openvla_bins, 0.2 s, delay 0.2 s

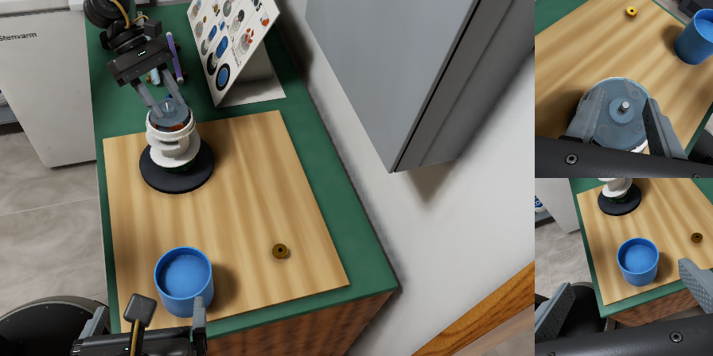R -146 169 553, -11 -25 96, 99 -8 10, 110. L -195 -142 869, 46 83 32, -69 56 -46, 42. Camera 837, 6 -58 -81

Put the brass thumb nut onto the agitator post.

128 128 128 128 128 128 255 140 132 117 135 113 117 98
